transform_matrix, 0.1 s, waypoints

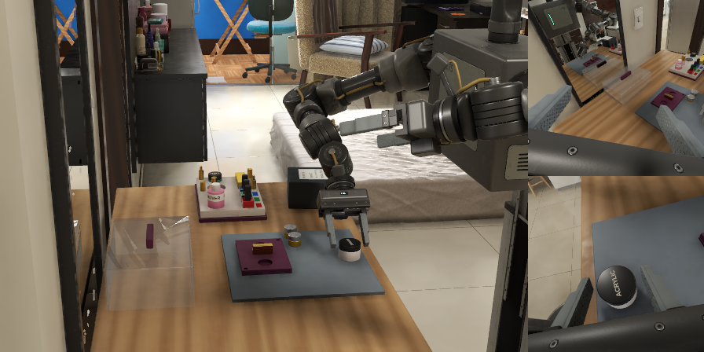R 367 26 887, 3 79 -62, 100 -4 0, 63. L 460 394 1244, 71 -62 -32, -70 -61 -38, 110. Base. Camera 801 1455 1577, -16 -93 -34, -99 16 1
right matrix: 0.024 0.999 0.030 0.367 0.616 -0.038 0.787 0.026 0.788 0.000 -0.616 0.887; gripper: 0.063
left matrix: -0.039 -0.701 0.712 0.460 -0.494 -0.606 -0.624 0.394 0.868 -0.376 -0.323 1.244; gripper: 0.110
base: 0.000 0.000 0.000

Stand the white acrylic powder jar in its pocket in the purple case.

right matrix: 0.034 0.998 0.044 0.368 0.614 -0.056 0.787 0.027 0.788 0.001 -0.615 0.886
left matrix: -0.039 -0.701 0.712 0.459 -0.494 -0.606 -0.624 0.394 0.869 -0.376 -0.322 1.245
